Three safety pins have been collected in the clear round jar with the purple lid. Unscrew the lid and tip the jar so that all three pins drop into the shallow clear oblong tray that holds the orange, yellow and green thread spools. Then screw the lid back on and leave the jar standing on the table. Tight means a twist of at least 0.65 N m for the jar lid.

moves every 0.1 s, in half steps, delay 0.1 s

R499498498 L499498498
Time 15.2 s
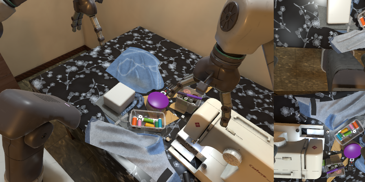C547 R549583319500600500424500564126t500425646i512574647m488574647e561568235 L463588403500600500577500436126t500575645i512426647m488426647e383572377

R486498498
R466498497
R438496499
R414496499
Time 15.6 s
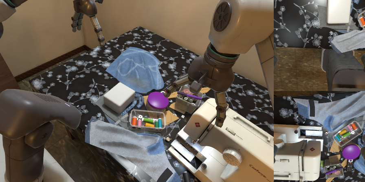C547 R544583319500600500424500565126t500425646i512574647m488574647e561568236 L463588403500600499577500436126t500575645i512426647m488426647e383572377

R403498500
R401498500 L499496498
R416498499
R434498500
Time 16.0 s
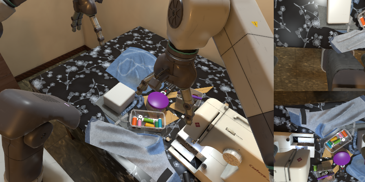C547 R524583319501600500424501564126t500425646i512574647m488574647e557564239 L463588403500600499577500436126t500575645i512426647m488426647e383572377

R461498498
R484498496e493494504
hold
hold
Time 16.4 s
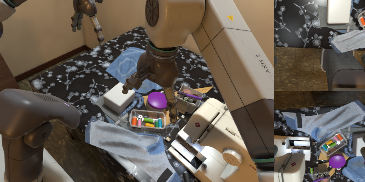C547 R517583319500600500424500565126t500425646i512574647m488574647e554562241 L463588403500600499577500436126t500575645i512426647m488426647e383572377

hold
hold
R500496498
R499494496
hold
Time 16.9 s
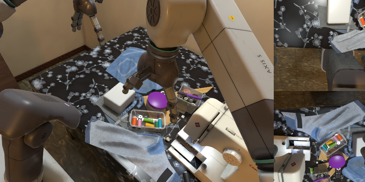C547 R517583319500600500424500565126t500425646i512574647m488574647e554562240 L463588403500600499577500436126t500575645i512426647m488426647e383572377

hold
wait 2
R500500500502498500500
R501506504503496503500
R503514513505494503500
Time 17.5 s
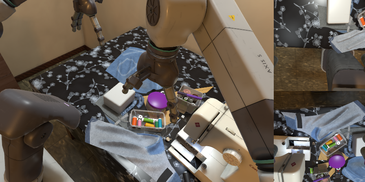C547 R517583319500600500423500564126t500425646i512574647m488574647e554562240 L463588403500600499577500436126t500575645i512426647m488426647e383572377

R504522524509490506500e511512505
R504530532513486507500e514514503
R505538538516482510500e520520503
R505546545520480511500e524524504
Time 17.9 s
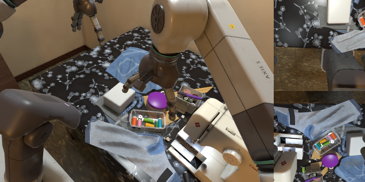C547 R517588325496600506419493558126t500425646i512574647m488574647e556564241 L463588403500600499577500436126t500575645i512426647m488426647e383572377

R506550551522478512500e526528503
R505556555526474511500e528532503
R504558557530474512500e531536502
R504560559534474511500e532538498
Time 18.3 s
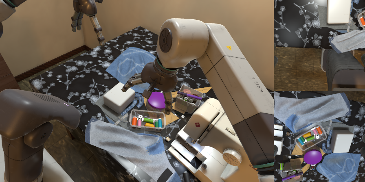C547 R518599337485597520412478541126t500425646i512574647m488574647e561569241 L463588403500600499577500436126t500575645i512426647m488426647e383572377

R502562558537472509500e532542498
R500564558541472508500e534546496
R500562556544474507500e533548494
R499560551546474506500e531548491
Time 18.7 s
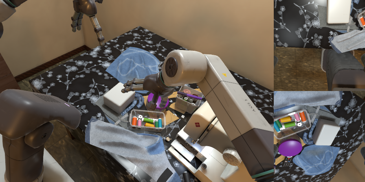C547 R518613350472587540408464515126t500425646i512574647m488574647e568577240 L463588403500600499577500436126t500575645i512426647m488426647e383572377

R501560546548476504500e531554491
R500554539551482501500e530554487
R502550533552486499500e529554485
R502542525553488495500e524552486
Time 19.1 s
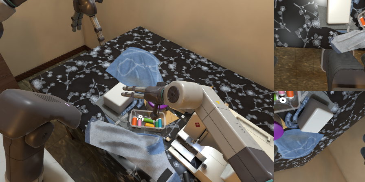C547 R518626362462569562409462486126t500425646i512574647m488574647e574587237 L463588403500600499577500436126t500575645i512426647m488426647e383572377

R506540518551494492500e522556487
R508534510551498492500e523558481
R510528502548502491500e519556482
R512522495546508489500
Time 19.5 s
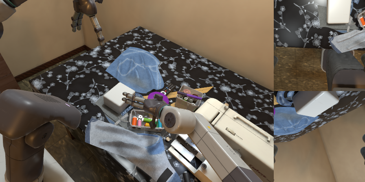C547 R519634367460544580408475468126t500425646i512574647m488574647e578598233 L463588403500600499577500436126t500575645i512426647m488426647e383572377

R514520487542512488500
R515514481540514488500e511548480
R518512478536516487500e511554480
R521510474531518485500e509550480
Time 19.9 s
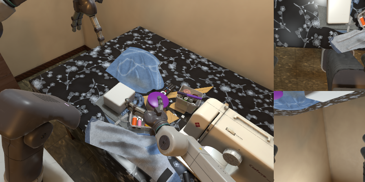C547 R523638365470519593405494470126t500425646i512574647m488574647e581606228 L463588403500600500577500436126t500575645i512426647m488426647e383572377

R520506472528520487500e506540483
R520504472524520487500e504532484
R518502471519518488500e501526488
R518502471517518490500e501526490
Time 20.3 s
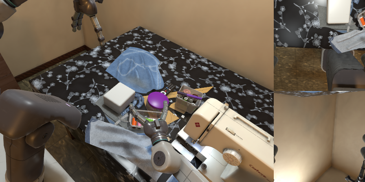C547 R528640360484502599402508484126t500425646i512574647m488574647e582614223 L463588403500600500577500436126t500575645i512426647m488426647e383572377

R515502475512516493500
R513502481510514494500
R508500484507510496500
R505498489505506497500
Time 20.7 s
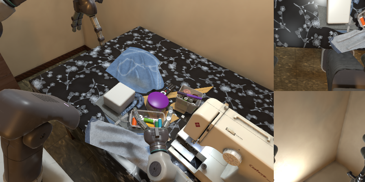C547 R532641355496493600401515497126t500425646i512574647m488574647e582618220 L463588403500600500577500436126t500575645i512426647m488426647e383572377

R502498492
R501498496500502498500
hold
R498496500
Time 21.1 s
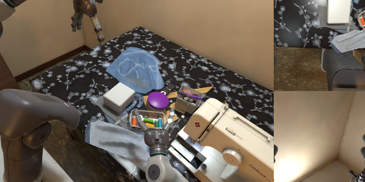C547 R533641353499491600401517500126t500425646i512574647m488574647e582619219 L463588403500600500577500436126t500575645i512426647m488426647e383572377

hold
L507502496500504500500
Re501508502 L526514494500514498500
L549528494501526496500
Re500518500 L570542493499536496500
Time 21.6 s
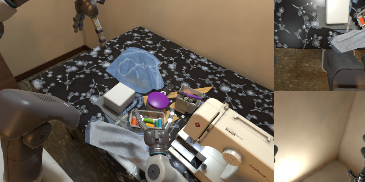C547 R533641354499491600402518501126t500425646i512574647m488574647e582619219 L465589402501600500574499432126t500575645i512426647m488426647e384572378

L585548491499544496500
R499496498 L592556488500548494500
L594560489500550494500
L593562491500550494500e573520512
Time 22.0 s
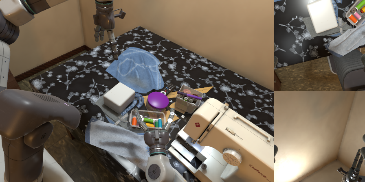C547 R533641354499491600402517501126t500425646i512574647m488574647e582621218 L483600401503600498549497413126t500575645i512426647m488426647e395575381

L593564491500548494500e576522509
L594566489500548494500e580530510
R496496499 L591566490500548494500e580536508
R496496499 L591568490500548492500e582534502
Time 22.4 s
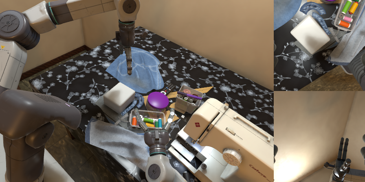C547 R533641354499491600402517501126t500425646i512574647m488574647e582621218 L504614399506600496515495401126t500575645i512426647m488426647e410580383

L589568490500546492500e585540499
L589570490500548494500e591544492
L587570491500546494500e591550490
L587572491500546494500
